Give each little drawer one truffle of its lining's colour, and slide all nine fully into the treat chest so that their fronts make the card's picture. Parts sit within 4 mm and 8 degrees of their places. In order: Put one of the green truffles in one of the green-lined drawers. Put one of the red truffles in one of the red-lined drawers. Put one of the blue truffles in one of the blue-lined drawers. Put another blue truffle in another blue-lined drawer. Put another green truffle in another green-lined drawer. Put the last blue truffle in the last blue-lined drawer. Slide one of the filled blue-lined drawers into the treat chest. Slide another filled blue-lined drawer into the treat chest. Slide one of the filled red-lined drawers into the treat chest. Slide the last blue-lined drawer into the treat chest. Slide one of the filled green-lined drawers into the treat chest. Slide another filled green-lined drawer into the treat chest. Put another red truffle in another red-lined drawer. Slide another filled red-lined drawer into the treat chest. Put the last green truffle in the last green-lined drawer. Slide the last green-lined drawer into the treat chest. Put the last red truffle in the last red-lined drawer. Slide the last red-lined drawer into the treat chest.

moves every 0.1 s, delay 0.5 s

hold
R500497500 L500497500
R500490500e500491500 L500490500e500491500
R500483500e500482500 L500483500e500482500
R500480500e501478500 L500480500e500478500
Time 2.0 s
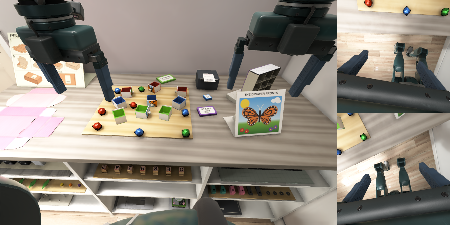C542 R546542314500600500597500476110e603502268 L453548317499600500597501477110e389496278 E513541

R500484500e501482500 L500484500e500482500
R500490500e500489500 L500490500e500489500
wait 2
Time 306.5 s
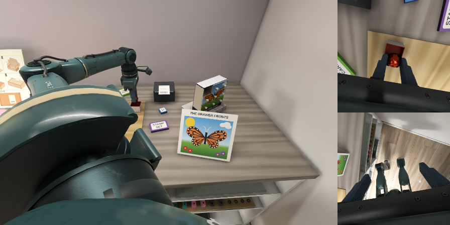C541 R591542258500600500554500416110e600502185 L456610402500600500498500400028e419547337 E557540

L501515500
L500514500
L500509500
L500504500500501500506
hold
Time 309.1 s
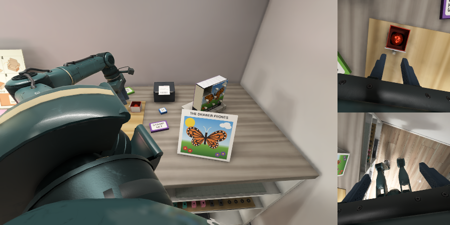C541 R591542258500600500554500416110e601502185 L444613403522597500498500400034e413552330 E557540

L503517500
L503514500
L502509500
L501504500
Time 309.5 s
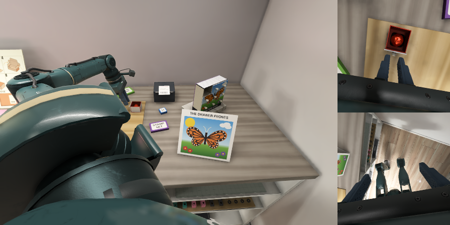C541 R591542258500600500554500416110e601502185 L445618403522597500498500400018e414553331 E557540

hold
hold
L500500500500500500482
hold
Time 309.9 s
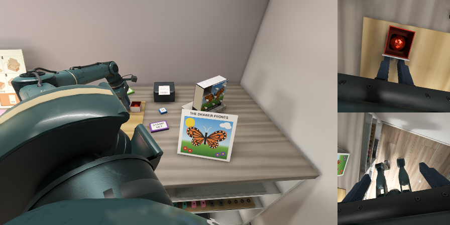C541 R591542258500600500554500416110e601502185 L447624402522597500498500400018e415553332 E557540

hold
hold
hold
hold
hold
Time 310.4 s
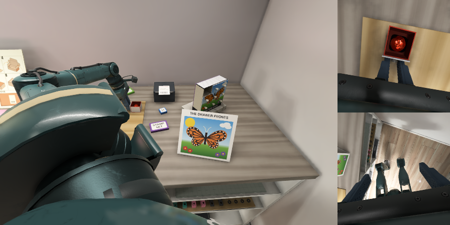C541 R591542258500600500554500416110e601502185 L447624403522597500498500400011e415553332 E557540

hold
L501490499498497500500
L503481497496494500500
L509476494496490500500
L515478492496485499500e495501494
L520483490496482499500e495504493
L522488489496481499500
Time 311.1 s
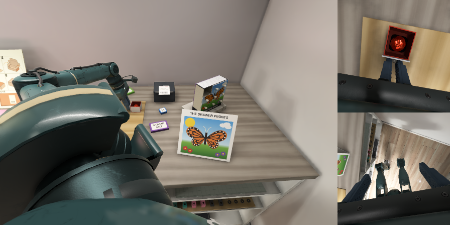C541 R591542258500600500554500416110e601502185 L447623402522597499499499400010e415552332 E557540

L524490487497482499500
L526490486498481499500
L529490485498481499500
L532490485499481499500
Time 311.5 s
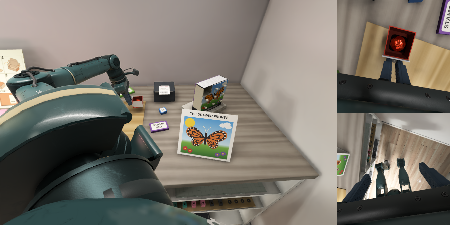C541 R591542258500600500554500416110e601502185 L452614399523597498519494402010e413552330 E557540

L535490484499481499500
L537490482499481499500e502501502
L540489481500481499500
L542489481500481500500
